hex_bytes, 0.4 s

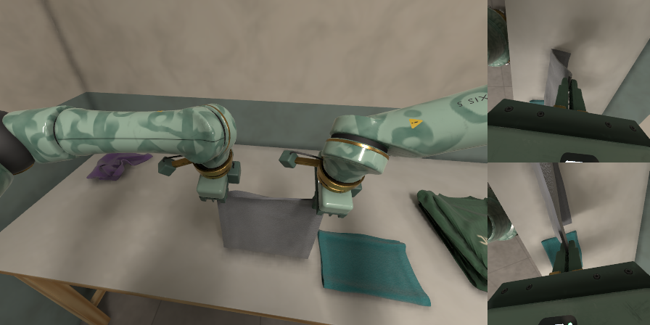R 163 349 302, 5 94 34, 14 -34 93, 3. L -48 348 334, 4 94 34, 12 -34 93, 4. Base. Head 8 38. Camera 1422, 0 62 79, 100 0 0

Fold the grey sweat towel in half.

7FE51E95192E7FA7F5FFF8025249559478037FDFFF800800800800800
